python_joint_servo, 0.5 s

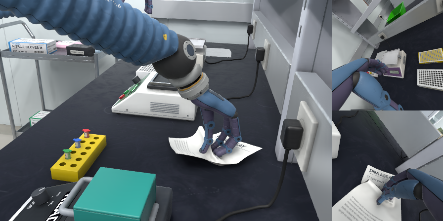R joints -5 119 -9 99 86 -35 52, 673 -741 16, -2 2 -100, 89 -45 -3, 10, tips 17 28 144, 22 50 142, 6 55 142, -10 56 137. L joints 104 13 -67 82 56 -98 60, 842 -84 244, 0 0 -100, -100 0 0, 116, tips 15 27 139, 23 -111 142, 6 -111 142, -10 -112 137. Torso joints 226. Camera 239 -1185 373, 52 75 -40, 83 -56 2
right.servo_j([-0.092, 2.081, -0.161, 1.728, 1.508, -0.618, 0.900])
right.gripper.move(0.010)
right.move_thumb(0.017, 0.028, 0.144)
right.move_index(0.022, 0.050, 0.142)
right.move_middle(0.006, 0.055, 0.142)
right.move_ring(-0.010, 0.056, 0.137)
left.servo_j([1.810, 0.231, -1.168, 1.433, 0.983, -1.714, 1.047])
left.gripper.move(0.116)
left.move_thumb(0.015, 0.027, 0.139)
left.move_index(0.023, -0.111, 0.142)
left.move_middle(0.006, -0.111, 0.142)
left.move_ring(-0.010, -0.112, 0.137)
torso.move(0.226)

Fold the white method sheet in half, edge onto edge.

right.servo_j([-0.094, 2.080, -0.160, 1.727, 1.506, -0.617, 0.903])
right.gripper.move(0.009)
right.move_index(0.022, 0.050, 0.141)
